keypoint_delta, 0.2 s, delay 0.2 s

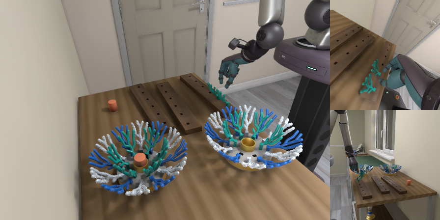R 211 394 740, -21 97 -8, -35 0 94, 11, tips 15 28 125, 15 65 125, 6 44 74, -10 40 66, -21 39 60. Base. Camera 508, -3 57 82, 100 6 0

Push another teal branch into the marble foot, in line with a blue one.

R502524531504501495499501503t500501499i500500500m500500500r500500499l500500500 B500500500
